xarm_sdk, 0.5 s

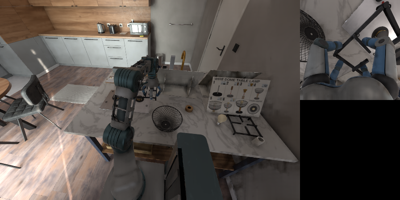R 15 -572 1015, -1 1 -100, 1 -100 -1, 83, tips 0 -42 156, 58 0 157, 0 59 157, -44 0 157. Base. Head -83 43. Camera -50 80 1565, 9 -72 -68, -99 -12 0
arm.set_servo_cartesian([14.9, -571.8, 1014.9, -179.3, 0.7, 0.7])
arm.set_gripper_position(438)
arm.move_thumb(0.0, -42.4, 156.0)
arm.move_index(57.7, 0.0, 157.2)
arm.move_middle(0.0, 59.3, 157.4)
arm.move_ring(-43.8, 0.0, 156.6)
base.move(0.0, 0.0, 0.0)
head.move(-83.0, 43.1)

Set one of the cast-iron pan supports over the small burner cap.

arm.set_servo_cartesian([92.0, -610.7, 973.4, -179.8, 0.2, -0.2])
arm.set_gripper_position(359)
arm.move_thumb(0.0, -24.4, 151.0)
arm.move_index(21.8, -3.0, 149.3)
arm.move_middle(-5.0, 23.3, 149.4)
arm.move_ring(-9.8, -2.0, 143.6)
base.move(-0.1, 0.0, 0.0)
head.move(-82.8, 43.1)
